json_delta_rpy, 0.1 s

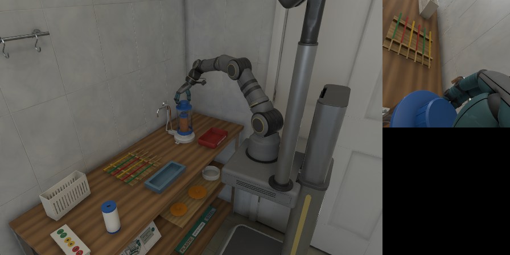R 561 -126 226, 0 0 -100, 60 80 0, 41, tips 11 9 104, 18 63 105, 4 63 105. Base. Camera -167 954 783, 47 -74 -48, -85 -52 -2

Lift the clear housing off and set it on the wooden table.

{"arm": {"position": {"x": 0.1, "y": 0.0, "z": 21.0}, "rotation": {"roll": 0.0, "pitch": 0.0, "yaw": -4.1}, "grip": 0.32, "thumb": {"thumb_x": 1.0, "thumb_y": 1.2, "thumb_z": -0.4}}}
